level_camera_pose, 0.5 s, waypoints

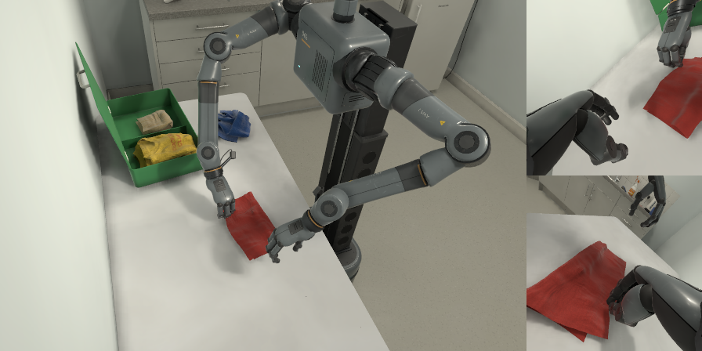R -74 1076 910, 1 100 -1, 45 -1 -89, 0, tips 16 47 120, 24 55 124, 6 55 123, -13 53 121. L 113 969 682, 0 100 0, 98 0 22, 46, tips 17 -16 123, 26 -78 124, 6 -79 125, -15 -78 121. Base. Camera 1106, 4 70 71, 100 -5 0
R481769477501600499545499411000t500500500i500500500m500500500r500500500 L528742420500600500598500522046t500500500i500500500m500500500r500500500 B500500500

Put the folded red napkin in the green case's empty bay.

R482767478501600499545498411000t501505500i499491499m500495500r500499499 Li500501500
